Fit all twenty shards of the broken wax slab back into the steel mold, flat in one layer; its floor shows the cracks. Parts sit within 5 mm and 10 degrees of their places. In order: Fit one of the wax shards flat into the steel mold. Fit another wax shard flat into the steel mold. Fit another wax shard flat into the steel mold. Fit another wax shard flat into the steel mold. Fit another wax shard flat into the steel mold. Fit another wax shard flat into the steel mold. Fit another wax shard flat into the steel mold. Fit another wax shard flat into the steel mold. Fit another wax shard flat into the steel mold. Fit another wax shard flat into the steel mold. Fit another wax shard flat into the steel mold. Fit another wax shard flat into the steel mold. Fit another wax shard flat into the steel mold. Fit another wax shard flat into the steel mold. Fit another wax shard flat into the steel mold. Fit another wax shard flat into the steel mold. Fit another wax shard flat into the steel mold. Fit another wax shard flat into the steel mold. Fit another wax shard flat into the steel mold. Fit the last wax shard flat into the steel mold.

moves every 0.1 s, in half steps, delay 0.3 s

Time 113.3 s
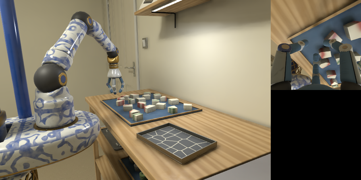C511 R465563550500600500585500447045t500469646i526515646m474515646e439465481

R562486508500504502500
R576484508498506502500
R566486508
R538490506500502500500
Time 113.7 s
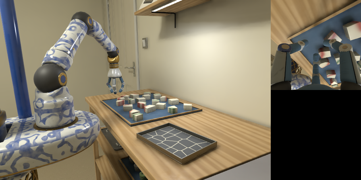C511 R467563550500600500585500447045t500469646i526515646m474515646e441466481

R514498503
hold
R500500500
R500502500
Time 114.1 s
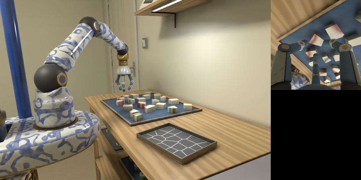C511 R480560552498600499583501445045t500469646i526515646m474515646e447471483

R500518500
R500536500500498498500
R500536500
R500526500
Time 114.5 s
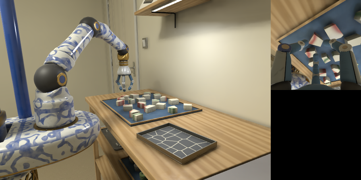C511 R480561552499600499583501445045t500469646i526515646m474515646e447471483

R500526498
R500530498
R500520500
R500506500
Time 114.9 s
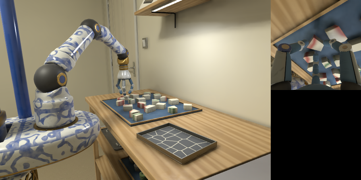C511 R480568552499600499584500445045t500469646i526515646m474515646e447473485

hold
hold
Rt500502500i498499500m502499500
Rt500505500i496498500m504498500
hold
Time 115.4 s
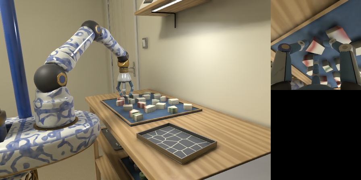C511 R480571552499600499584500445045t500469646i526515646m474515646e448474486

Rt500505500i496498500m504498500
Rt500505500i496498500m504497500
Rt500501500i500499500m500499500
Rt500503498i496497498m504497498
Rt500506497i491495496m509495496
R500498500
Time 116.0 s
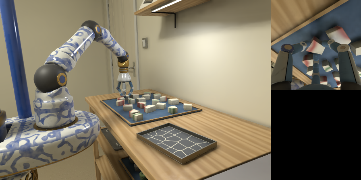C511 R480571552499600499584500445035t500475647i523513647m477513647e448474486

R498488500i492496497
R500474500
R500458500
R502450496i492497497
R507460478500496502500
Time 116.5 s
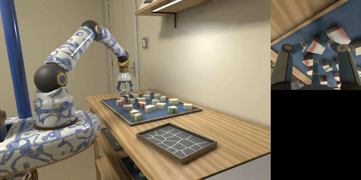C511 R480571552499600499584500445034t500476646i522512646m478513646e448474486

R519478453500492502500
R535486422500488500500
R544484396500484500500
R549482381498480500500
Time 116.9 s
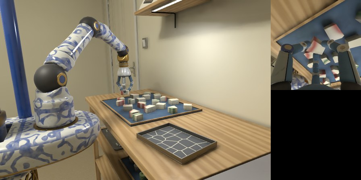C511 R481562551500600500584500446033t500476646i522512646m478513646e447470482

R553482375498478500500
R553486377498480500500
R553488375498480500500
R553492375498480502500
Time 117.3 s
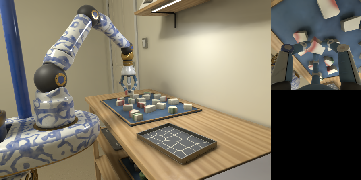C511 R489559531499600500590501456033t500476646i522513646m478513646e449459470

R551496375498480502500
R553500375498480500500m509497497
R551500377498480500500
R551498377498480500500
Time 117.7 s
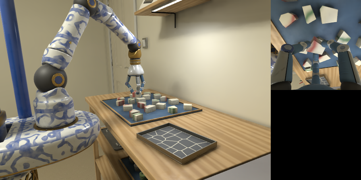C511 R499556508500600500595500468033t500476646i522513646m478513646e451451455

R553500377498480500500
R551500377498478500500
R551500377498478500500
R553498375500480500500
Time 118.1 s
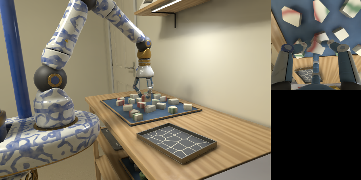C511 R512556479500600500599500484033t500476646i522513646m478513646e453448444

R553498377500480500500
R551500377498480500500
R551500375498480500500
R551502375498480500500
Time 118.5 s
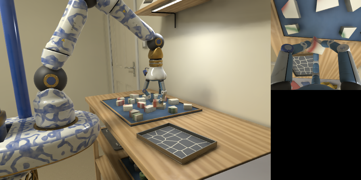C511 R523556454500600500600500500033t500476646i522513646m478513646e458448435

R551504375498478498500
R551506377498478498500
R551506377498480500500
R551504381500482500500
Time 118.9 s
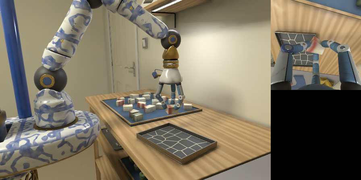C511 R534556428499600500599501514033t500476646i522513646m478513646e465451427

R546502393500482498500
R535502418498486498500
R523502445498490498500
R512500475
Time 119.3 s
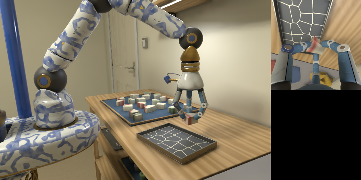C511 R545558402499600500596501529033t500476646i522513646m478513646e474457416

R503498490
R500498500
hold
Rt500504499i491498497m509496496
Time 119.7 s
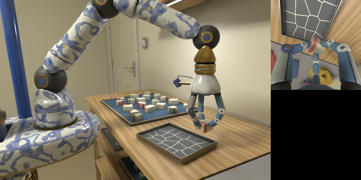C511 R550558389500600500593500536033t500476646i522513646m478513646e479462410

hold
R502510500
R506530500500502496500
R508544500
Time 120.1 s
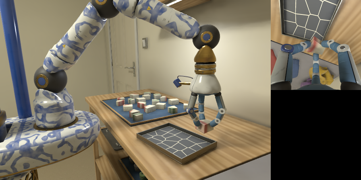C511 R550558389500600500593500536033t500476646i522513646m478513646e479462410

R504544500
R500534500
R498524500
R502518500
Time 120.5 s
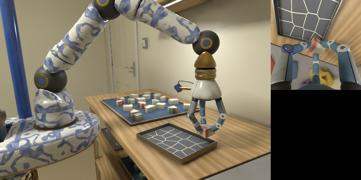C511 R551562389502600500594498535033t500476646i521513646m478513646e480464410

R504516498
R506514498
R504510498
R502506500
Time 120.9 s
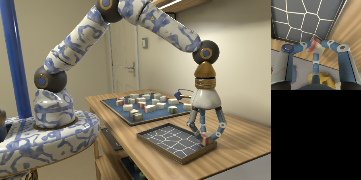C511 R552569389502600500594498535033t500476646i521513646m478513646e482466409

hold
hold
Rt500503499i494498498m507498498
Rt500501499i498499499m502499499
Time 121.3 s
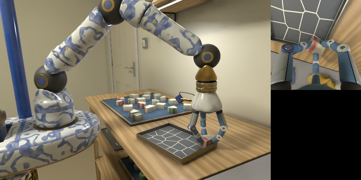C511 R552571389502600500594498535033t500476646i522513646m478513646e484467409

Rt500499500i501500500m499500500
Rt500499500i501501500m499501500
Rt500498500i501501500m498501500
Rt500498500i501502500m498502500
Rt500498500i502502500
Rm499500500
Rt500498500
R500496500t500498500m499500500
R500488500
R498472500
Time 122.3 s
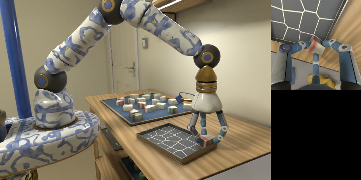C511 R552572389502600500594498535041t500472646i525515646m475514646e484467409

R498462500
R498472500
hold
hold
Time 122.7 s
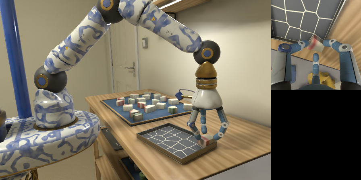C511 R552568389502600500594498535043t500470646i526515646m474515646e483466409

R500500500
R500498504t500499500i501500500m499501500
R493498522
R481494545
R469490578
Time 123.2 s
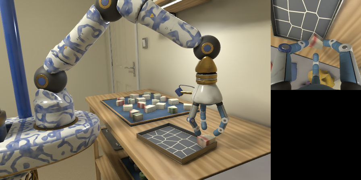C511 R552565389502600500594498535043t500470646i526515646m474515646e481465409

R458486606500498500500
R453486623
R451488625500498502500
R450494627
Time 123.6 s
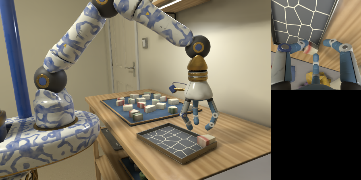C511 R548564401502600500593498535045t500469646i526515646m473515646e478461414

R450498627
R450498629502498502500
R450500627
R451500625502498502500
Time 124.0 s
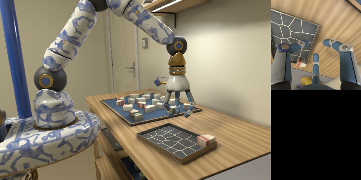C511 R538562424502600499593498537045t500469646i527515646m473515646e469454425

R451500625500498502500
R450498627500498502500
R450500627502498502500
R450506627502498502500
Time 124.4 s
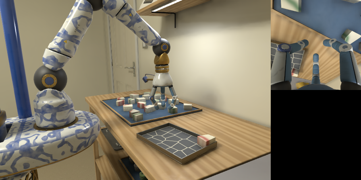C511 R526562454501600499593499538045t500469646i527515646m473515646e463451435

R451512625
R453514621500498502500
R457514610
R465512586502498500500
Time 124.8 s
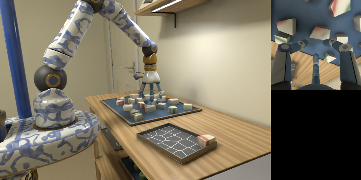C511 R516563480500600499592500539045t500469646i527515646m473515646e460451444

R476508559502498500500
R488502527
R497500510
R500500500
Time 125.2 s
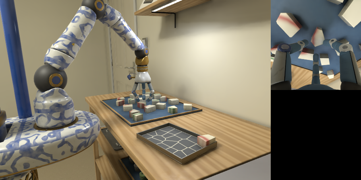C511 R507566501500600499592501540045t500469646i527515646m473515646e459455455

hold
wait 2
R500506498502498500500
R500514496
R502526496
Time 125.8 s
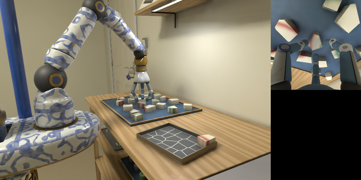C511 R506566503499600499592501540045t500469646i527515646m473515646e459456457

R500534498500498500500
R500524500
hold
R500500500
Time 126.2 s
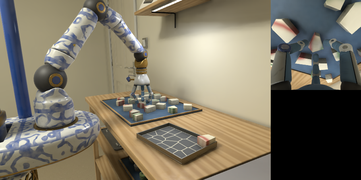C511 R507570503499600500591501541045t500469646i527515646m473515646e460457457

hold
Rt500502500i498499500m501499500
Rt500504500i496498500m503498500
Rt500504500
Rt500504500i496498500m503498500
Rt500504500i496498500m503498500
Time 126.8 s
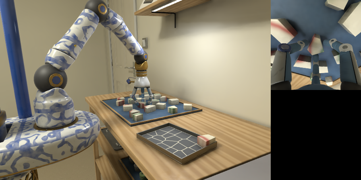C511 R506572503499600500591501542045t500469646i527515646m473515646e461458458

Rt500499500i501500500m503498500
Rt500502499i497498499m502499499
Rt500505498i493496497m506497498
R500498500m504498498
R500488500i495497498
R500474500m504497498
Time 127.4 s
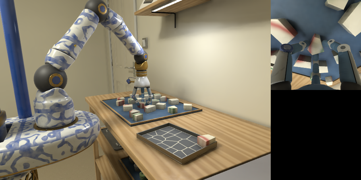C511 R506572503499600500591501542037t500473646i523513647m477513646e461458458

R500458500
R500450496i495496498
R503460478500496500500
R511474455500490500500
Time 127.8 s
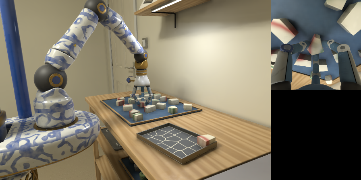C511 R507570503499600500591501542035t500474646i522513646m477513646e461457457

R519478421500482500500
R524476395500476500500
R527478381500474500500t500505498i494495498m505497498
R529484378498472500500t500506498i494495497m506496498
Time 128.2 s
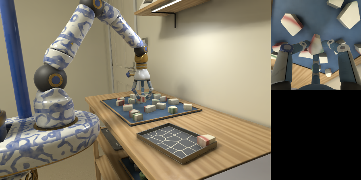C511 R507562500500600500590500544035t500474646i522513646m477513646e458453452

R531492376498472500500
R529496376498472500500
R530498374498472500500
R530498374498472500500
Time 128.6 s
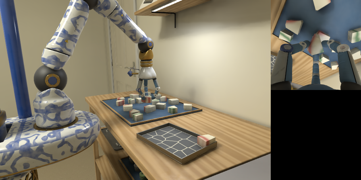C511 R513557475500600501580500561035t500474646i522513646m477513646e456448440

R529500376498472500500
R529502376498472500500
R530504374498472500500
R529508378498472500500
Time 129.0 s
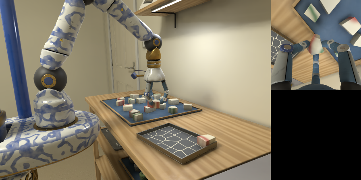C511 R520557449500600501566499575035t500474646i522512646m478513646e456446430

R527512383500472500500
R525514389500474500500
R519510415498482500500
R513506443498488500500
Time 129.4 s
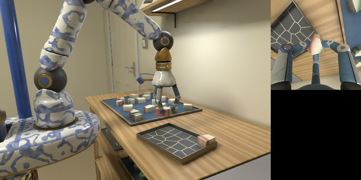C511 R526558423500600501549499587035t500474646i522512646m478513646e459448422

R508502472
R503500490498498498500
hold
hold
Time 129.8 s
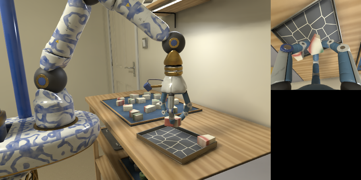C511 R530560406500600501537499593035t500474646i522512646m478513646e464451414

R500514500500498500500
R500528500500496500500
R500540500
R500542500i495494498m506495498
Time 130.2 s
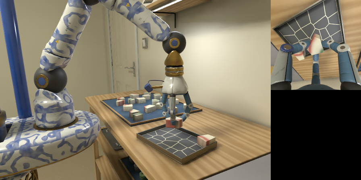C511 R531560404500600500535500594035t500474646i522512646m478513646e464451414

R500536500
R498530500
R500518500
R500510500
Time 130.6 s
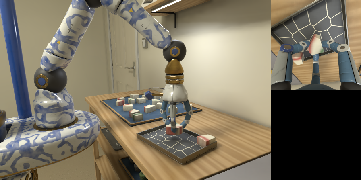C511 R531568404500600500533500594035t500474646i522512646m478513646e468453413

hold
hold
Rt500505498i495496498m504497498
Rt500502499i498499499m501499499
